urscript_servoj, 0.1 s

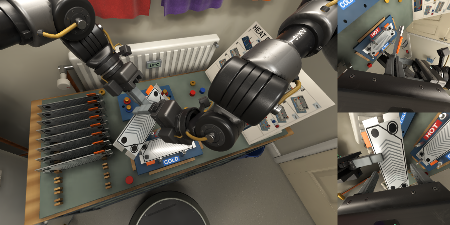R joints 93 12 -104 132 -61 -49 -114, 444 19 238, 50 50 -71, -51 -49 -71, 88. L joints 91 13 -100 71 -67 47 110, 502 18 241, -51 -49 -71, -50 -50 71, 3. Torso joints 812. Base. Camera 267 73 638, 42 -25 -87, -32 -94 12
servoj([1.6255, 0.2103, -1.8129, 2.3089, -1.0719, -0.8600, -1.9824]) # right
rq_move(50) # right
servoj([1.5887, 0.2207, -1.7505, 1.2476, -1.1628, 0.8286, 1.9235]) # left
rq_move(248) # left
set_torso([0.812])
set_base([0.000, 0.000, 0.0000])

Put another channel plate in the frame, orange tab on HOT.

servoj([1.5810, 0.2144, -1.8137, 2.2533, -1.0172, -0.8720, -2.0808]) # right
servoj([1.5879, 0.2223, -1.7486, 1.2509, -1.1626, 0.8276, 1.9253]) # left
rq_move(255) # left
set_base([0.000, 0.000, 0.0002])
